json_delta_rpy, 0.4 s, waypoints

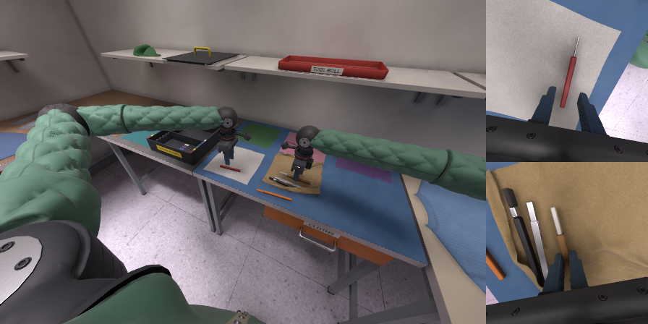R 702 27 782, -1 0 -100, 100 -9 -1, 10. L 646 334 823, 0 0 -100, -100 -6 0, 35. Base. Camera 140 38 1314, 69 31 -66, 41 -91 0

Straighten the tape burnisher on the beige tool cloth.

{"right": {"position": {"x": 3.0, "y": 6.8, "z": -4.6}, "rotation": {"roll": 0.1, "pitch": -0.3, "yaw": 4.1}, "grip": 0.23}, "left": {"position": {"x": -0.1, "y": -0.3, "z": 0.2}, "rotation": {"roll": -0.2, "pitch": 0.0, "yaw": -0.3}}, "base": {"forward": 0.1, "left": 0.1, "turn_left": 0.0}}
